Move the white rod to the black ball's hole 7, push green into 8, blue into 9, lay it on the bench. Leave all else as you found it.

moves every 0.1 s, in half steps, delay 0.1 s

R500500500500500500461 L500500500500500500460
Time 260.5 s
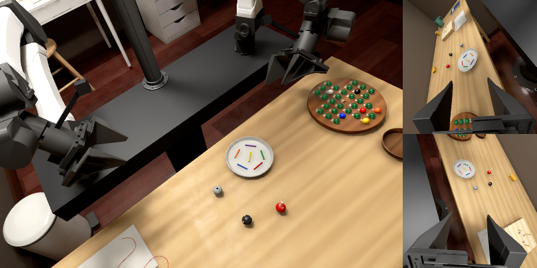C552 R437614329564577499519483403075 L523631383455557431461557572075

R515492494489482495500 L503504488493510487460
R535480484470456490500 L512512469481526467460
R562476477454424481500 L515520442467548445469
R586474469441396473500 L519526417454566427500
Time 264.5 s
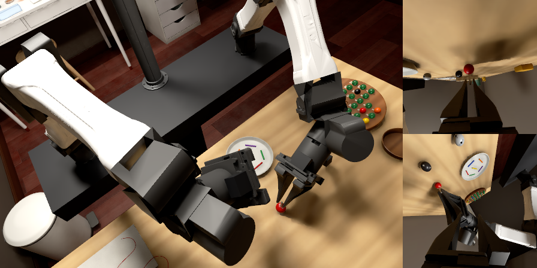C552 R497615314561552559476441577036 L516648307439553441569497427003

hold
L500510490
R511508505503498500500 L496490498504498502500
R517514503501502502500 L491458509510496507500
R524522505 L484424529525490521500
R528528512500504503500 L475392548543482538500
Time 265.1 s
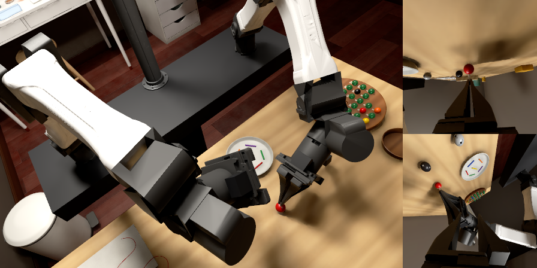C552 R498616314561552559477440577036 L515648308439554442570502428003

R530532518499502506500 L466352562560474555500
R531534522 L455322567573466570500
R528532522 L455314565576462574500
R529530519 L463326559572462572500
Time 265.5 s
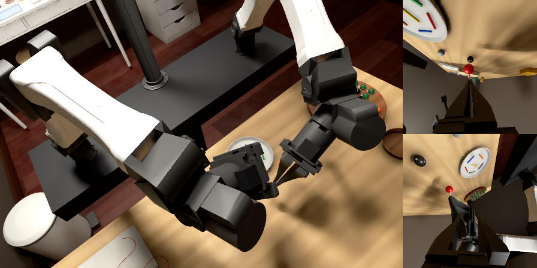C552 R502616317561552559476441577036 L511630314433553448573535442003

R522526514499502506500 L476358542554470554500
R516522508 L491394519527482534500
R511520505 L500428503507490517500
L503450500499496508500
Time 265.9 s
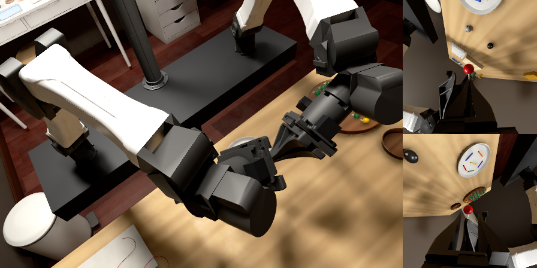C552 R504617319561553559476441577036 L509615317429550450570558458003

R504520499 L503464500
hold
hold
R508528504
R513536508501502504500
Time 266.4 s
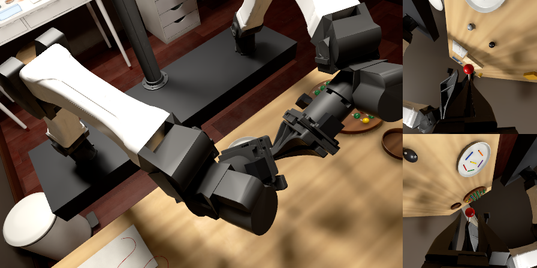C552 R505617319561553559477441577036 L510614317429549449570559460003

R521542515
R523546518
R519546519501500509500
R511540515
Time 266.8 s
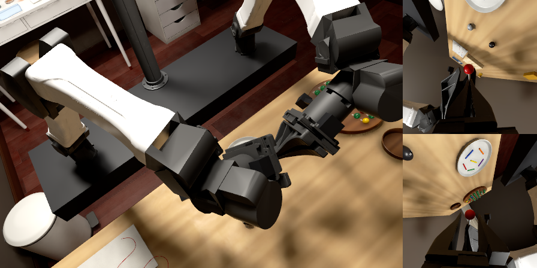C552 R507619321561552559476441577036 L510614317429549449570559460003

R504534509
R501528504500502507500
hold
hold
